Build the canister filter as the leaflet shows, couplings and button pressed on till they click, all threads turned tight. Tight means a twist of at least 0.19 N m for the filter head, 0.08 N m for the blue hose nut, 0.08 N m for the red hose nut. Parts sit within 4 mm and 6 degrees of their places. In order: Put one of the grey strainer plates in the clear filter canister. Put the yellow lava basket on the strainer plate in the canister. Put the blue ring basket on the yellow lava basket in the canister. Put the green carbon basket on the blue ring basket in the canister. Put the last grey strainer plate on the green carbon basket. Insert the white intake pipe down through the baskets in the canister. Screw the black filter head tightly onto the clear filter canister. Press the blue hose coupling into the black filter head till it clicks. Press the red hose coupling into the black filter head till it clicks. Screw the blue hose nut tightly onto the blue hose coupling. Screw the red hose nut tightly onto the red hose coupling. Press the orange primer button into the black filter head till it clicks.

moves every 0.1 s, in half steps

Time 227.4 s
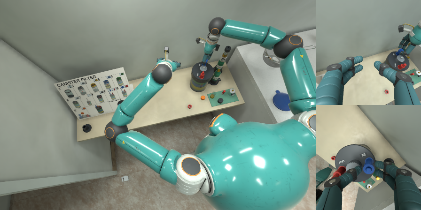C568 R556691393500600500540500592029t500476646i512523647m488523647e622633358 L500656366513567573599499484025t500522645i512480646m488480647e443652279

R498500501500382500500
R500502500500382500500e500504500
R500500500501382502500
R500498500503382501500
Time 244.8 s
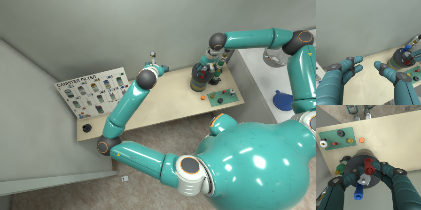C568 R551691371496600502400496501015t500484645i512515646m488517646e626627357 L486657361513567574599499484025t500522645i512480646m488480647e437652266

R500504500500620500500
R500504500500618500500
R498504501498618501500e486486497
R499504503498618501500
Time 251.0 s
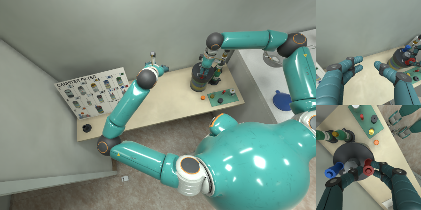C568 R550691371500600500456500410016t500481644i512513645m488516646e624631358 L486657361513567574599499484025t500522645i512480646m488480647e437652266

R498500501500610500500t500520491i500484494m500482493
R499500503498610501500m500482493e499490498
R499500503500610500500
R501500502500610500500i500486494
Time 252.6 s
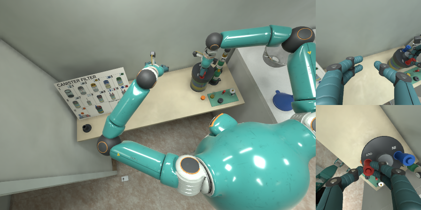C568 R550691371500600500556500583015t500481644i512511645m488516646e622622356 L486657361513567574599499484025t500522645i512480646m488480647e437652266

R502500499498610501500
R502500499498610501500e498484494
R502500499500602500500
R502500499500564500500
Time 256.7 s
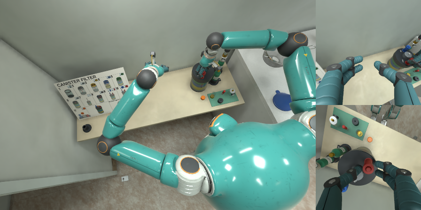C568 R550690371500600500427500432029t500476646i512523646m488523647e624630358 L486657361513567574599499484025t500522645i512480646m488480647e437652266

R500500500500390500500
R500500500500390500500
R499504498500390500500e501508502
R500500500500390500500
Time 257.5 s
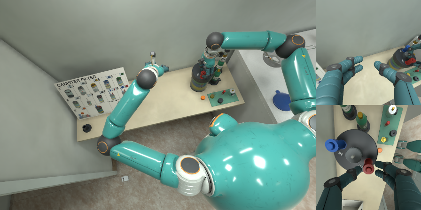C568 R550690371500600499538499408029t500476646i512523646m488523647e624633358 L486657361513567574599499484025t500522645i512480646m488480647e437652266

hold
Rt500505500i500496500m500496500
R500502500i500495500m500495500
Rt500505500m500495500
R502502499t500505500i500495500m500495500
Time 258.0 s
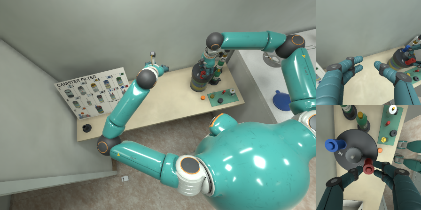C568 R550691371500600500539500408021t500480646i512519646m488519647e624633358 L486657361513567574599499484025t500522645i512480646m488480647e437652266

Rt500500499i500495500m500495500
Rt500500499i500495500m500495500
Rt500502500i500499500m500499500
Rt500512497i500495498m500494498
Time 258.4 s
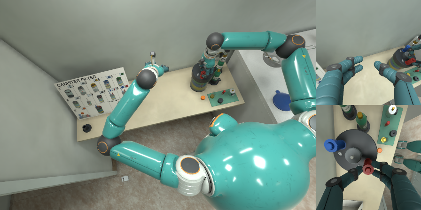C568 R551691371500600500538500408019t500479646i512515647m488516647e624633358 L486657361513567574599499484025t500522645i512480646m488480647e437652266

R501500502500508500500t500521492i500489495m500488495
R501502502500546500500t500526488i500484493m500483492e502492499
R500502500500586500500i500484493m500482492
R502502499500606500500i500483493
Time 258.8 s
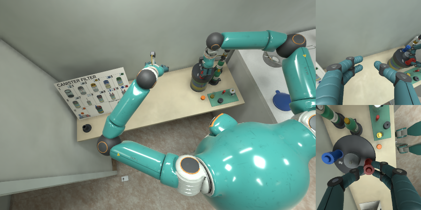C568 R551691371500600500497500400015t500483645i512515646m488515646e624632358 L486657361513567574599499484025t500522645i512480646m488480647e437652266

R500502500500610500500e502492499
R500502500500610500500
R500502500500610500500
R500502500500610500500e499490498
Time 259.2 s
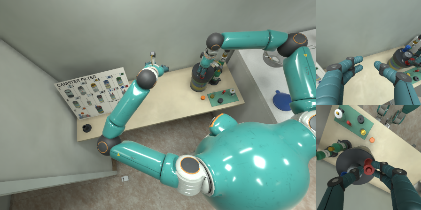C568 R551691371500600500425500434015t500483645i512515646m488515646e624631358 L486657361513567574599499484025t500522645i512480646m488480647e437652266

R500502500498610501500
R500502500498610501500
R501502502500610500500e499488498
R501502502500610500500
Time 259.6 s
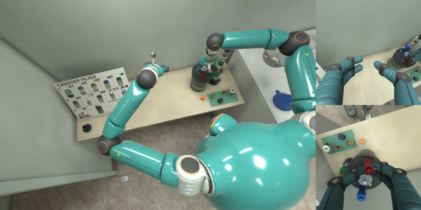C568 R551691371500600500400500510015t500483645i512515646m488515646e624629358 L486657361513567574599499484025t500522645i512480646m488480647e437652266

R501502502500610500500
R501502502500610500500e497488497
R501502502499610498500
R501502502498610501500
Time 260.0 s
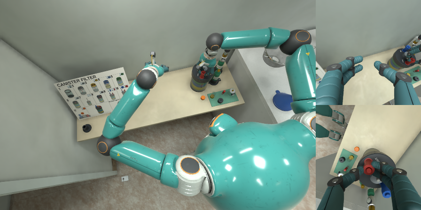C568 R550691371500600500439500579015t500483645i512515646m488515646e623626357 L486656361513566574599499484025t500522645i512480646m488480647e437652266

R501502502498610501500e499488498
R503502501500610500500
R503502501500610500500
R503502501500612500500
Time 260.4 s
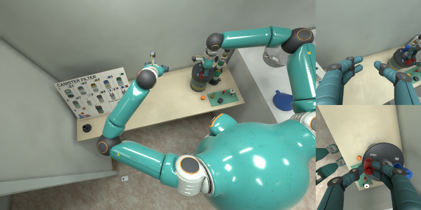C568 R550691371500600500516500599015t500483645i512515646m488515646e623624357 L486657361513567574599499484025t500522645i512480646m488480647e437652266

R503502501499612498500e496484495
R503502501497610499500
R503502501500610500500
R503502501500610500500e498484494
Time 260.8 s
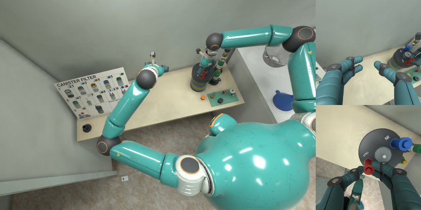C568 R550691371500600500583500555015t500483645i512515646m488515646e622621356 L486657361513567574599499484025t500522645i512480646m488480647e437652266

R503502501500602500500
R503502501500564500500
R503502501500524500500
hold
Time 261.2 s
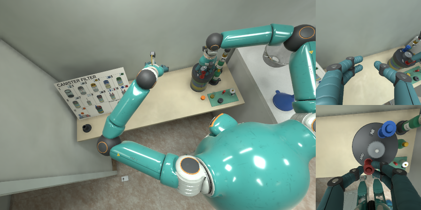C568 R550691371500600500598500519015t500483645i512514646m488515646e622619355 L486657361513567574599499484025t500522645i512480646m488480647e437652266

hold
Rt500518493i500487495m500486495
Rt500506498i500495499m500495499
Rt500499500i500501500m500501500
Rt500498500i500502500m500502500
Rt500498500i500504500m500504500
Rt500497500i500505500m500505500
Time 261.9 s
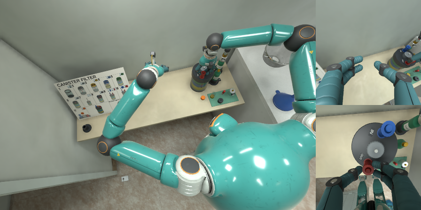C568 R551691371500600500598500519022t500479646i512517646m488518647e622619355 L486657361513567574599499484025t500522645i512480646m488480647e437652266

R500500500t500496499i500506500m500506500
Rt500496499
Rt500499500i500503500
hold
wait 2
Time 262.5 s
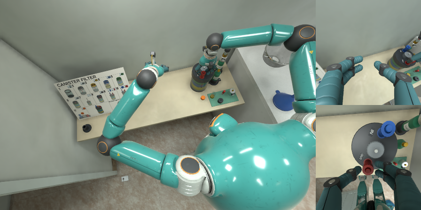C568 R551691371500600500598500519030t500476646i512522646m488523647e622619355 L486656361513567574599499484025t500522645i512480646m488480647e437651266

R500500500500492500500
R500500500500452500500
R502500499500408500500
R503498501500388500500e504510505
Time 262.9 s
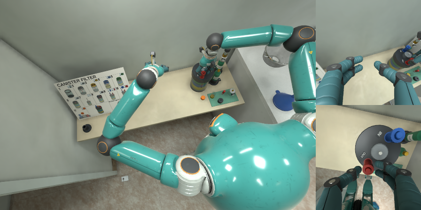C568 R551691371500600500585500552030t500476646i512523646m488523647e623621356 L486656361513567574599499484025t500522645i512480646m488480647e437652266

R501498502500382500500
R500498500500382500500
R500498500500382500500e501512502
R500498500502382499500
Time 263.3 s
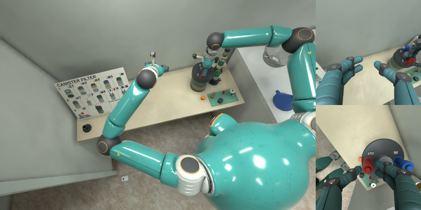C568 R551691371500600500515500599030t500476646i512523646m488523647e623623357 L486656361513567574599499484025t500522645i512480646m488480647e437652266

R500500500502382499500
R500502500500382500500e501514504
R498500501500382500500
R500500500500382500500
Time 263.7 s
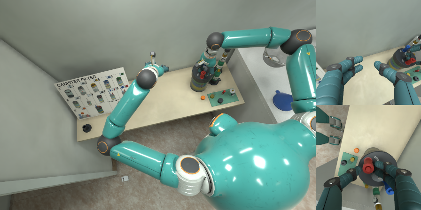C568 R551691371500600500434500575030t500476646i512523646m488523647e624626357 L486657361513567574599499484025t500522645i512480646m488480647e437652266

R500502500500382500500e501510502
R500500500500382500500
R500500500502382499500
R500502500502382499500e501510502
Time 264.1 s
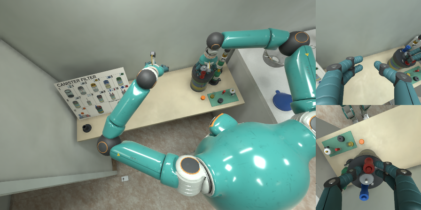C568 R551691371500600500400500496030t500476646i512523646m488523647e624629358 L486656361513567574599499484025t500522645i512480646m488480647e437652266

R500500500500382500500
R500500500500382500500
R500500500500382500500e501508502
R500500500500382500500
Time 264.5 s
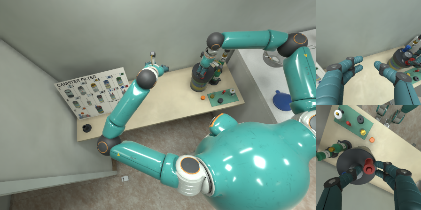C568 R551691371500600500439500421030t500476646i512523646m488523647e624631358 L486657361513567574599499484025t500522645i512480646m488480647e437652266

R500500500500382500500
R500500500502382499500e500506500
R500500500502382499500
R499500498500382500500
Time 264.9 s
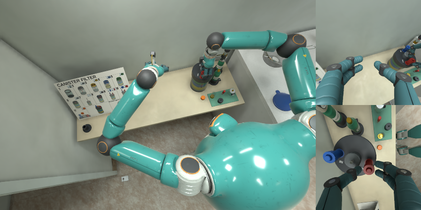C568 R551690371500600500522500402030t500476646i512523646m488523647e624633358 L486656361513566574599499484025t500522645i512480646m488480647e437651266

R500502500500390500500e501506502
R500500500500430500500
R500500500500474500500
hold
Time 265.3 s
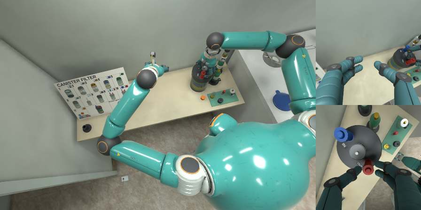C568 R551691371500600500569500427030t500476646i512523646m488523647e624633358 L486657361513567574599499484025t500522645i512480646m488480647e437652266

R500500500
Rt500505500i500496500m500496500
R499502498m500495500
Rt500505500i500496500m500495500
R499502498t500501500i500495500m500495500
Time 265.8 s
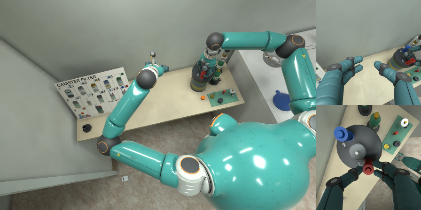C568 R551691371500600500568500427022t500479646i512519646m488519647e624634358 L486657361513567574599499484025t500522645i512480646m488480647e437652266

Rm500495500
Ri500496500m500495500
Ri500495500m500494500
Rm500500499
R500500500500508500500t500505498i500498499m500496498
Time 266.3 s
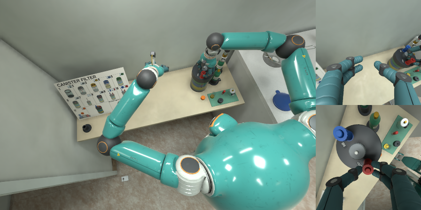C568 R551691371500600500568500427019t500479646i512514647m488515647e624634358 L486657361513567574599499484025t500522645i512480646m488480647e437652266

R500502500500544500500t500515495i500492497m500490496
R498502501500582500500t500522491i500486494m500484494
R500502500500602500500t500518493i500489495m500486495e501492497
R500502500500606500500i500488495
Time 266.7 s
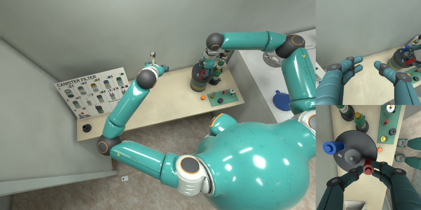C568 R551691371500600500524500403015t500481645i512514646m488514646e624633358 L486657361513567574599499484025t500522645i512480646m488480647e437652266

R500502500500606500500t500517493m500485495
R500502500500606500500t500518492i500487495m500484494e500492500
R501502502500608500500t500520491i500486494
R501502502500606500500t500522490i500484493m500482492
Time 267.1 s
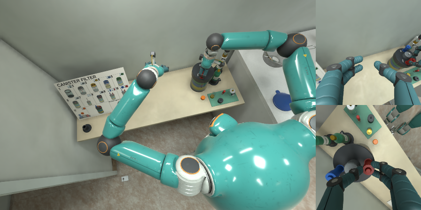C568 R551691371500600500447500415015t500481645i512514646m488514647e624631358 L486657361513567573599499484025t500522645i512480646m488480647e437652266

R501502502498606501500t500523490i500483493m500481492e501490497
R501502502498608501500
R501502502500606500500
R500502500500606500500
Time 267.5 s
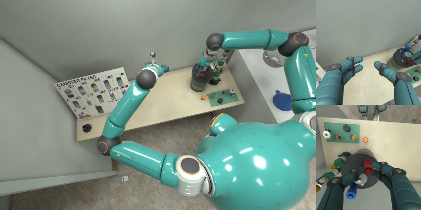C568 R551691371500600500403500478015t500482645i512514646m488514646e624630358 L486657361513567574599499484025t500522645i512480646m488480647e437652266

R503502501500606500500e499488498
R503502501499608498500
R502502499499608498500
R503502501500606500500
